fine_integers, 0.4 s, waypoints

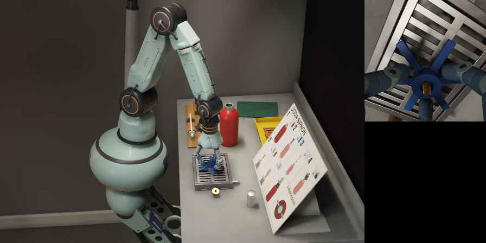R 251 -160 60, 0 0 -100, 100 0 0, 44, tips 0 -29 146, 26 15 147, -27 16 146. Base. Camera 169 -1586 1124, -1 85 -52, 100 -1 -5
25061,-15979,5987,22263,22163,90,4388,0,-2901,14649,2568,1506,14683,-2656,1605,14627,0,0,0

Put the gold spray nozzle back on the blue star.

25064,-15980,6603,22256,22167,89,4757,0,-3189,14650,2770,1588,14678,-2760,1579,14624,5,-9,1
